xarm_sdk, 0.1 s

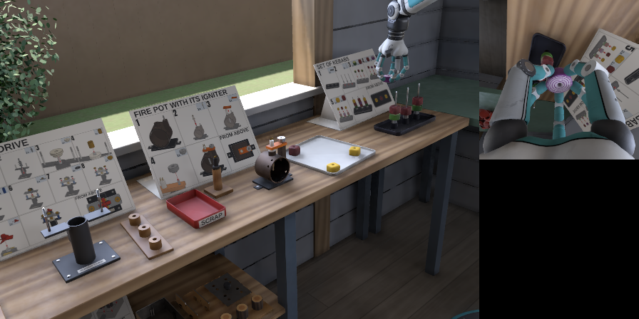R 630 -392 233, 12 -7 -99, 68 -72 13, 39, tips 0 -27 146, 26 -9 146, 16 23 146, -16 23 146, -27 -9 146. Base. Camera 47 1325 665, 57 -72 -40, -80 -59 -7
arm.set_servo_cartesian([629.6, -391.7, 232.7, 172.5, -2.2, 43.5])
arm.set_gripper_position(211)
arm.move_thumb(0.0, -26.9, 146.3)
arm.move_index(25.6, -8.7, 146.2)
arm.move_middle(16.2, 22.8, 146.4)
arm.move_ring(-16.5, 22.5, 145.8)
arm.move_little(-27.4, -9.0, 145.8)
base.move(0.0, 0.0, 0.0)

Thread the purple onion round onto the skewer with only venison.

arm.set_servo_cartesian([609.4, -447.6, 236.5, 172.6, -1.6, 39.0])
arm.set_gripper_position(130)
arm.move_thumb(0.0, -16.7, 142.1)
arm.move_index(11.4, -3.6, 139.1)
arm.move_middle(7.6, 9.6, 139.5)
arm.move_ring(-8.2, 11.4, 139.9)
arm.move_little(-13.1, -4.1, 139.8)
base.move(0.1, 0.0, 0.0)
